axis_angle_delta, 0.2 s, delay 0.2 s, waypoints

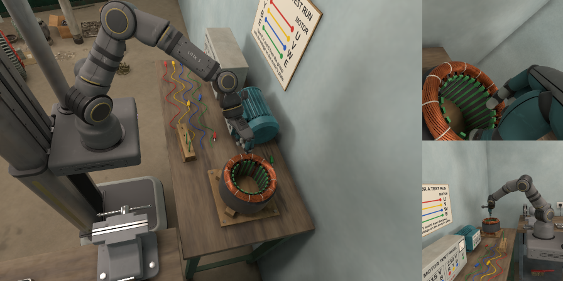R 508 -186 1032, 5 -15 -99, 31 -94 16, 19, tips 13 18 104, 13 61 105, 5 37 63. Base. Camera 241 -567 1653, 22 55 -81, 97 -23 11

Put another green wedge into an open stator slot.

position: -5.1 4.6 -0.1; rotation: 0.36 0.16 -0.92 5.1; gripper: 1.9; thumb: 0.0 0.0 0.0; index: 0.0 0.0 0.0; middle: 0.0 0.0 -0.1
base: 0.1 0.0 0.0
